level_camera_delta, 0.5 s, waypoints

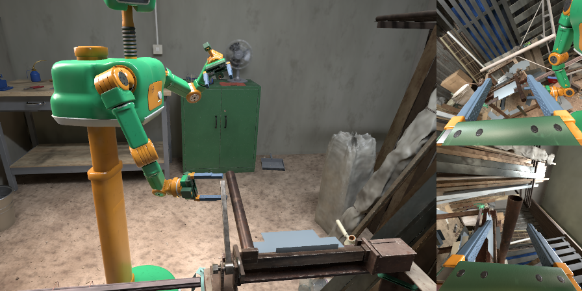R 21 474 835, 96 -16 -23, -19 -97 -13, 80. L 5 145 1028, 7 28 -96, -92 38 4, 80. Camera 554, 1 36 93, 100 -2 0

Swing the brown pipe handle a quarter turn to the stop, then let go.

R463481510500500500500 L504502501500500500500
